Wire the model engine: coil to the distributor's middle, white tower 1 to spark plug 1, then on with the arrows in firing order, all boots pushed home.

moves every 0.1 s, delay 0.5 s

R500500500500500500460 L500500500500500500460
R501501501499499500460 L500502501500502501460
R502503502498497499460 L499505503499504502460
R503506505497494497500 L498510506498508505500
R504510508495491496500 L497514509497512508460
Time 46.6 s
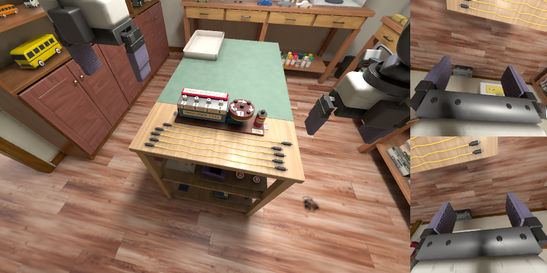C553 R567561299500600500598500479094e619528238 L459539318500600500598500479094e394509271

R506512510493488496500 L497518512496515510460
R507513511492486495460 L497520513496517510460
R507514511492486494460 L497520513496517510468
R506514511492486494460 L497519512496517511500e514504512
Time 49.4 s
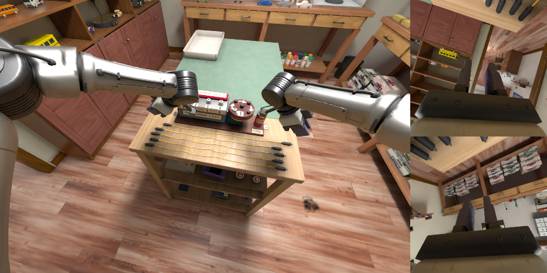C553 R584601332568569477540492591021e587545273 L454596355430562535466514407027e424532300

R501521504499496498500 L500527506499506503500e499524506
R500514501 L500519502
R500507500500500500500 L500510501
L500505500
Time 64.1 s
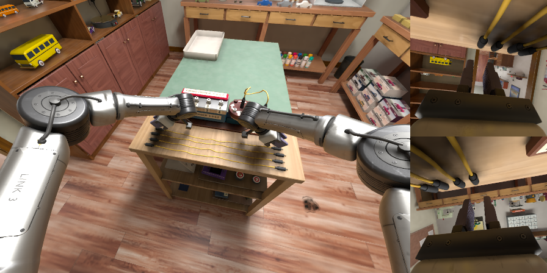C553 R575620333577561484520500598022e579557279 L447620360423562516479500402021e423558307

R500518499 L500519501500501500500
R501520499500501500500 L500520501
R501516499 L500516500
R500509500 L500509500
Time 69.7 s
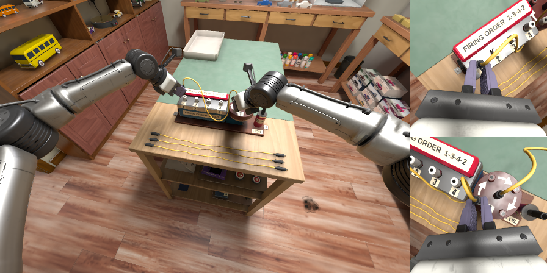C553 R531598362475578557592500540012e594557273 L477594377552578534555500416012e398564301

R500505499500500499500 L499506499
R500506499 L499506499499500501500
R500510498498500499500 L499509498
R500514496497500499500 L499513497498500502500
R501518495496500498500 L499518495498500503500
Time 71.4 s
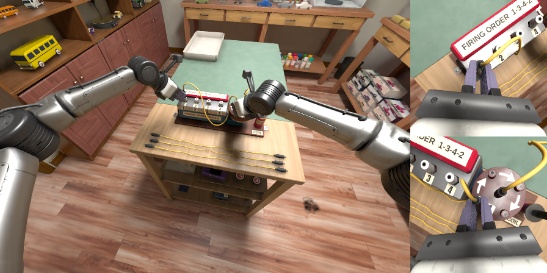C553 R531603361475578558592500540012e595560272 L477598377552579534555500416012e398567300

hold
R500498501501500500510 L500498501500500500510
R500498501501500500509 L500499501500500500509
hold
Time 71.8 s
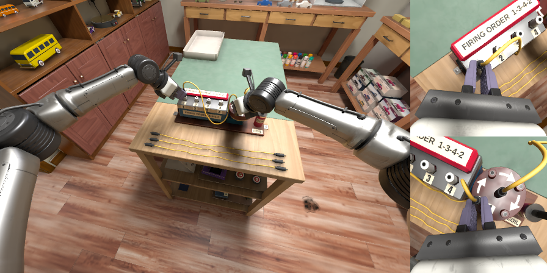C553 R531602362475578557592500540012e594560273 L477598377552579534555500417012e399567301

hold
L499500500
R500502499
R500501499
R501496497499500500500e501495499 L498497499
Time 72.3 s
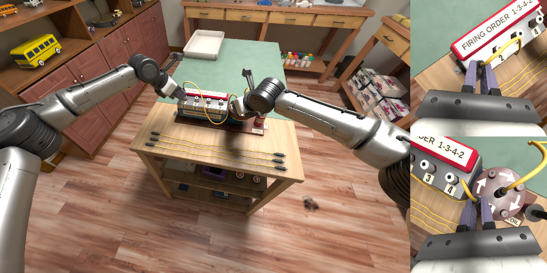C553 R531602362475578557592500540015e594560273 L477598377551579533555499416012e399567301

R503490494499499499500e503489497 L496492497500500501500
R504483489498499497500 L492485493500501503500
R504479484496498495500 L490481490499502505500
R502478479493496492500 L489479485498503508500
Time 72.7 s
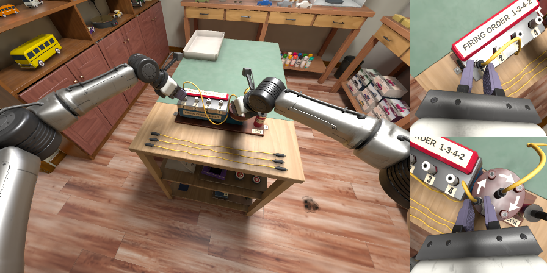C553 R531602362475578558592500540021e595560273 L477597377551579533555500416021e399567301

R501482476490494489500 L490481480498505511500e495478495
R503488477489494487500 L490487478497506514500e498478496
R507495479488494486500 L489494480497506516500
R513501482488493485500 L488502484496506517500
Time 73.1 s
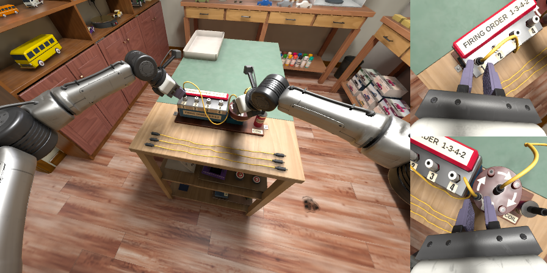C553 R532598360476579556591498541021e596556271 L475594376550580533555501416021e397565300

R517505485488493485500 L487506487496507517500
R519507487488493485500 L486509489496507517500
R519507487487493485500 L486509490497507517500
R520507487487493485500e493492501 L486510490497506517500
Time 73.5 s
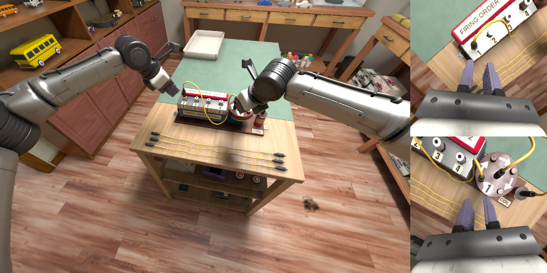C553 R533590349487590543587490549021e595547270 L470586367537589527548507412021e395555298

R520507487488493485500 L486510490497506517500
R519506487488493486500 L486510489496507517500
R518507487488494486500 L487509490496507517500
R519508488488494485500 L487510491496507517500
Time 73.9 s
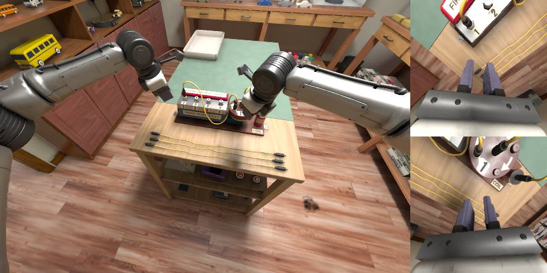C553 R540592343503597526578481560021e593544270 L464588362517597520536513408021e397552298

R519508489488493485500 L488511492497506517500
R519510490488493485500 L488513494497506516500
R519512491488493485500 L488515497497506517500
R519513492488493485500 L489516498496507517500e512498504
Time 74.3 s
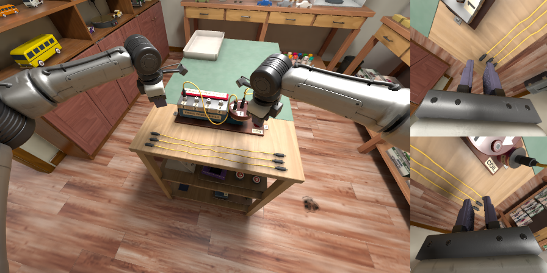C553 R548595337522597509567478571021e590543271 L458593358494599515524516404021e399551299

R518512493488493485500 L490516498496507517500
R519513493488493485500e490503505 L489515499497506517500
R519513493488494486500 L489516499497506516500
R518513493488493486500 L489516499497507516500
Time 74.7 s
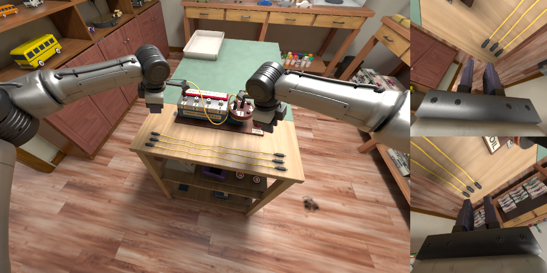C553 R555598333539592497556478580021e588543272 L454597355474596512512516402021e401550300

R518514494488493485500 L490517499497507517500
R517515494488493485500 L491517499497506517500
R516516494489494486500 L492518499497506516500
R512518495490494487500 L494520499497505513500
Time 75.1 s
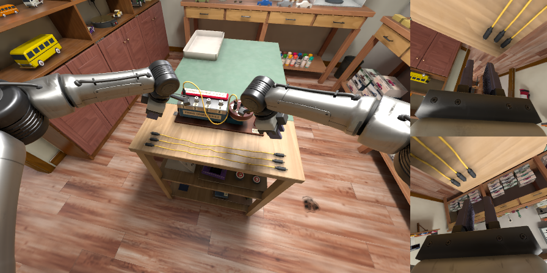C553 R563604330559580487543482588021e585545274 L449603354453587511499512401021e406550301

R508521497491495489500 L497521499498504511500
R503518499493496492500 L499517500499503508500
R501513500496497495500 L500512501499502505500
R499507501e493503503
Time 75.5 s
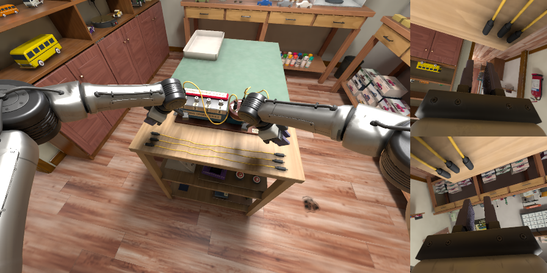C553 R571610327575563481531491595021e582548276 L445610354434574513488506401021e411552304

L500502500
hold
hold
R500506499 L500506500500501500500
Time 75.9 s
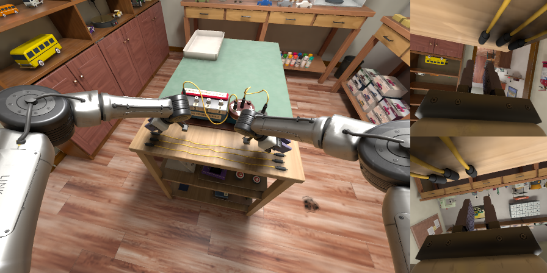C553 R575618326586547480523500597021e577555279 L443619354423562516481500402021e416557306

R500513499 L500512500500502500500
R500519499500499500500 L500518500500502500500e502507501
R500519499 L500519499500502500500e504508502
R500515500 L500515500e503505501
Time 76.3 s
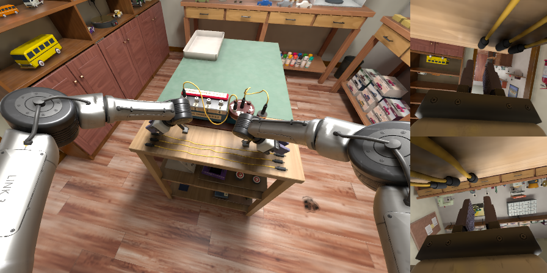C553 R575619326587545480522500598021e576555280 L443620354423562515480500402021e417558306

R500509500 L500509500e503503501
Le502502501
R500501500 L501501500
hold
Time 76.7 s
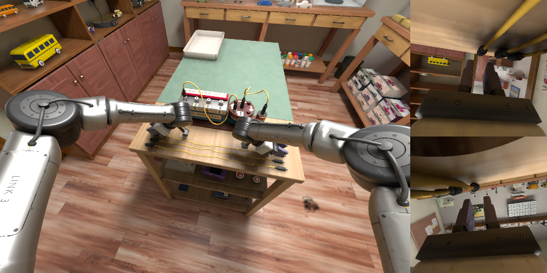C553 R575625326587546481521500598021e576559280 L443625354423562517478500402021e417561306

R500500500500500500479 L500500500500500500479
R500500500
hold
hold
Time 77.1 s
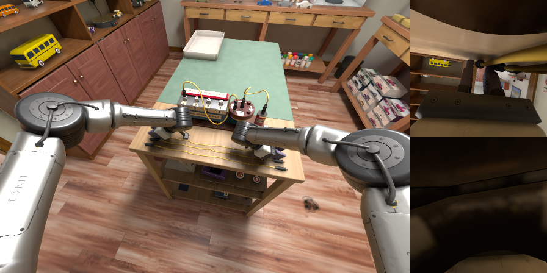C553 R575628326587546481521500598021e575561281 L443629354423561518477500403021e418562307

hold
hold
hold
hold
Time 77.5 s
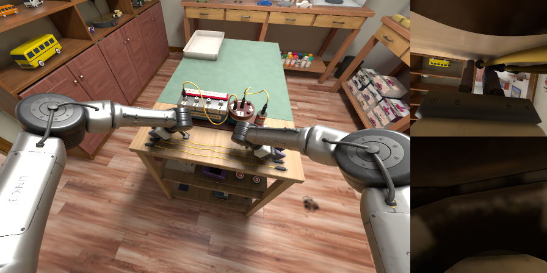C553 R575628326587546481521500598021e575561281 L443629354423561518477500403015e418562307

hold
hold
hold
hold
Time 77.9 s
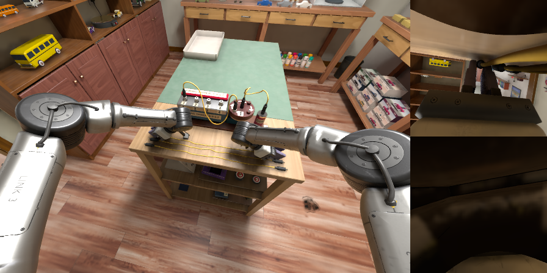C553 R575628326587546481521500598016e575561281 L443629354423562518477500403012e418562307

R499495500501501501500 L501497500500500499500
R497490500503503502500 L502493500500499497500
R493482501506506503500 L504487499501498495500
R489477502510508504500 L507483499502497493500
R485475504512510505500 L510478499502496490500
R483476505513512506500 L512476499502495487500
R482476506514513507500e497485498 L512476499502494486500
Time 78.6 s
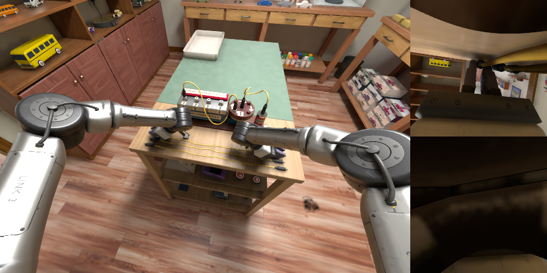C553 R574628326587546481522499598013e576561281 L443629354423562518477500403012e418562307

R481476505515513507500 L512477500502494486500
R481477506514512507500 L513478501502494486500
R481477506514512507500 L513478501503494486500
R481477506514513507500e496485497 L512478500503494486500
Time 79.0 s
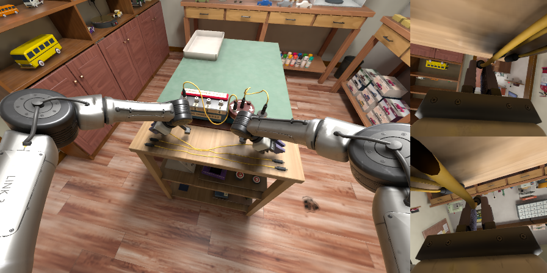C553 R569618327581555478534487593013e576555279 L447620353431571516482505402012e414557305

R481477506514513507500e491478496 L512477500503495486500
R481477506514512507500e491478496 L513478501502495485500
R480477507515512506500 L513478501502494485500
R480478507515513507500 L514479501503494486500
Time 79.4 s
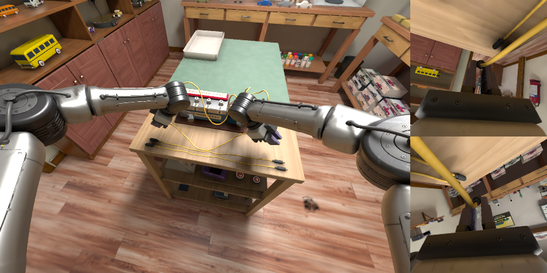C553 R561608329570567477552473581013e575549278 L452611353446583513492510401012e410554304

R480480508514513507500 L514480501503494486500e495491496
R480484509514512507500 L514483502502494486500e496494497
R479488510514512507500 L515486504502495486500
R479490510514512507500 L516489505503495486500
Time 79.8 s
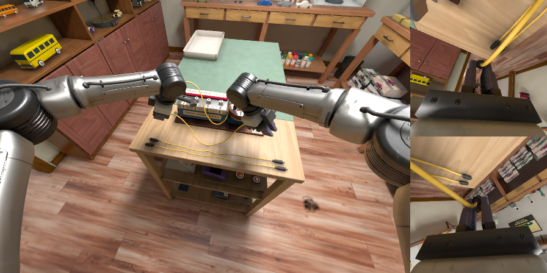C553 R553598332559578480569464563013e572541277 L457601353463592512503515401012e407551302

R479490511514512507500 L516491505503494485500
R478491512514512506500 L516492505503494485500
R478491512514512506500 L516492505502494486500
R478492512515512507500 L517491505502495486500
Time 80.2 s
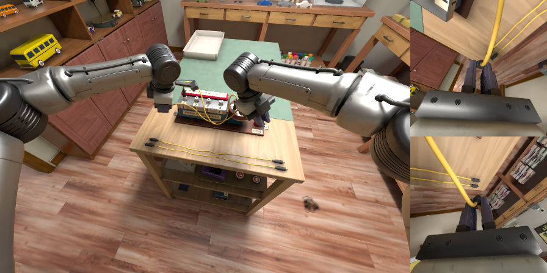C553 R545591335548587487582460541013e570538276 L463593354481597513515516402012e405549301

R478491512515512507500 L517492506503495486500
R479491513514513507500 L518492506503494485500
R481491516514513507500 L518492507503494485500
R487490524514512507500 L521492510503494486500
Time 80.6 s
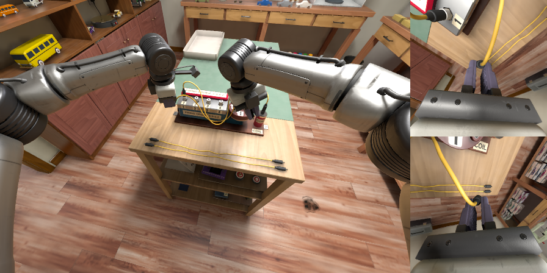C553 R536587340538592498591463517013e567536276 L470589356501599517526516405012e404550301

R493489533514511506500 L525492514503495486500e509502504
R501489544514512506500 L530493519502495486500
R506490550514512506500 L532494523503495487500
R510497547513510506500 L531499522503495487500
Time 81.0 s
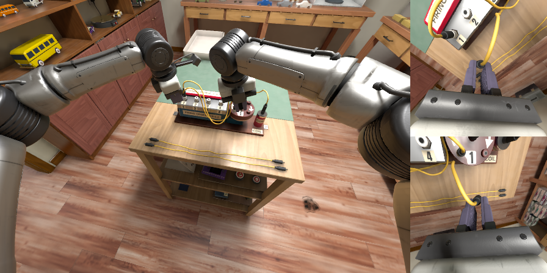C553 R527583345530595511595471493013e564535277 L477586358519596521537512408012e403553301

R510508538512509505500 L529505519503495488500
R511524525511508504500 L523513512502495489500
R510536515509507503500e513515504 L517520506502496490500
R510540507506505502500e519512502 L510521502502497493500
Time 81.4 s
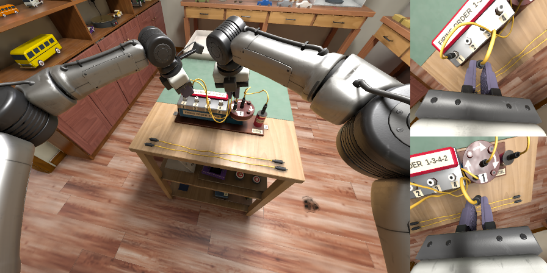C553 R525579360524594525594483471013e554540279 L488583365536590526546507412012e410555304

R506536503504503502500e515510502 L506519500501499496500
R503524501502502501500e510508501 L502513500
R501513501501501501500 L500508501500500499500
R500505501
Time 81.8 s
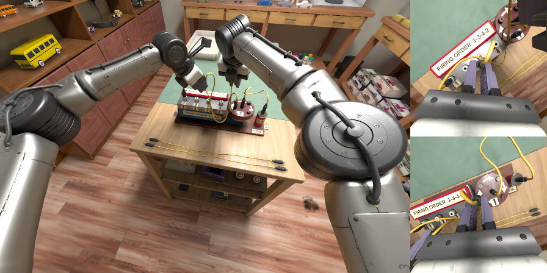C553 R529584374522590537590496457013e551549282 L500586372548582532553502415012e414561306

R501502500 L500502500
hold
hold
L500500499500493500500
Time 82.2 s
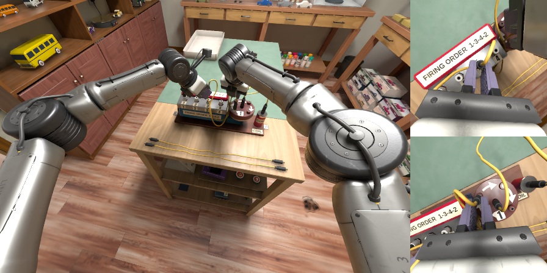C553 R531596375522589540588500453013e555552283 L502593372552579534555500416012e414564306

L500500499500486500500
L501500499500482500500e501488499
L502499499500481500500
L502499499500480501500
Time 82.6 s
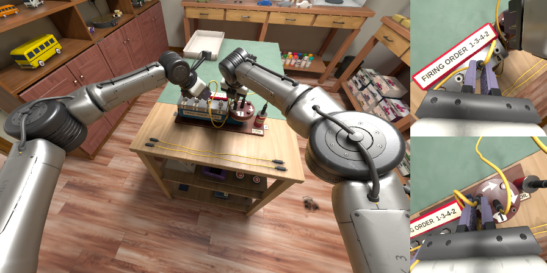C553 R532598376521589541588500453013e556553283 L502594372552578534555500416012e414565306

L501500499500481500500
L500500499500487500500
hold
hold
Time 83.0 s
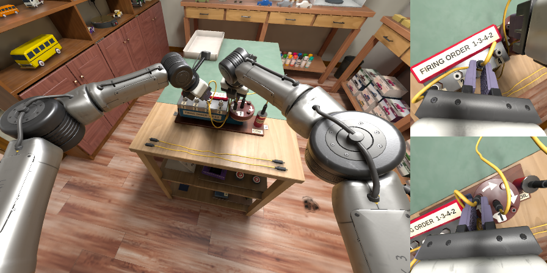C553 R532598376521589541588500453013e556553283 L502594372545578543570499429012e414561306

hold
R500502500 L501503500
R499504499 L501505500
R499506499 L501506500499500500500
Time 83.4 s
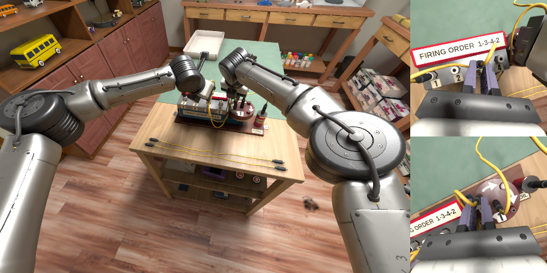C553 R532597376521589541588500453013e556552283 L502594371534578552584500445012e416559306

R500506500500500501500 L500506500
R501507500 L500506499
R501507498 L500506498499500501500
R500510497499500500500 L499510497
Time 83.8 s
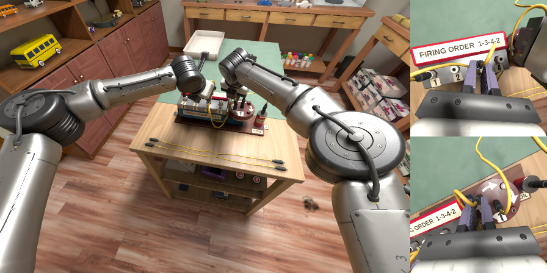C553 R531598375521589541588500453013e556553283 L503594371534578552584500446012e416559306

R501515496498500501500 L499515496498500502500
R501520494497500501500 L498520495497500502500
R501524494497499502500 L498524494495500503500
R500525493 L498518495
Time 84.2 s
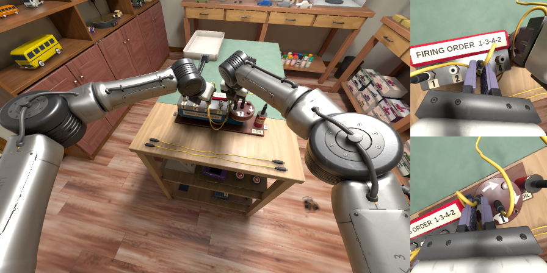C553 R531600375520589541588501453013e557554282 L503596371534579552584500446012e416560306

R500521494497500501500
hold
hold
R500513496 L498513496497500502500e504500501
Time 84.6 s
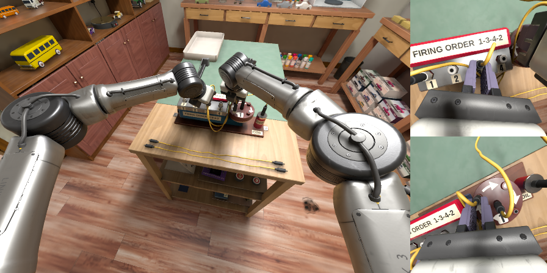C553 R531601375520590540588501453013e557554282 L502598370534579551584499446012e416561305

R500510497499500501500 L498509498498500501500
R500506498 L499506499499500501500
R500502499500500500500 L499502500
R500500500 L500500500500499501500
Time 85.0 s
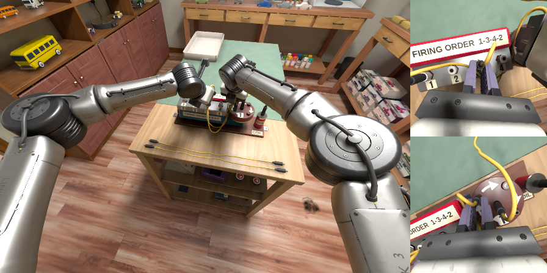C553 R531602375520590539588501453013e557555282 L502598370534579551584499446012e416562305

R500499500501500500500 L500499501500499500500
hold
hold
R500500500500500500500
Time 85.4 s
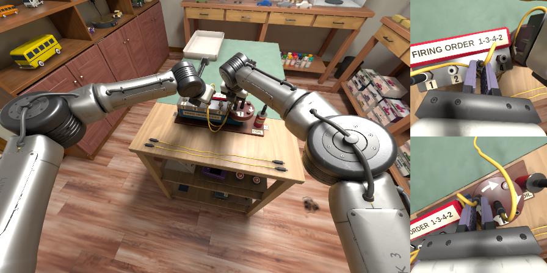C553 R532601375520590538588501452013e556555283 L503598371534579551584499445012e416560306

hold
hold
hold
R500500500500500500500
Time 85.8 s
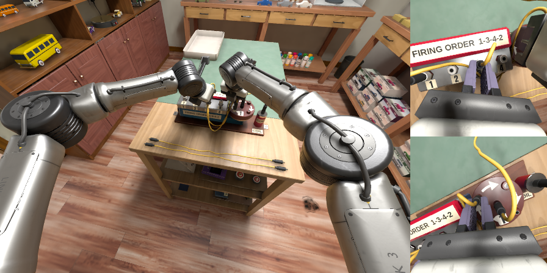C553 R532602376520590538588501452013e555556283 L503598371533580551584499446012e417560306

hold
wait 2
R500500500500500500510 L500499501501500500510
R500500500500500500509 L500499501501500500509
hold
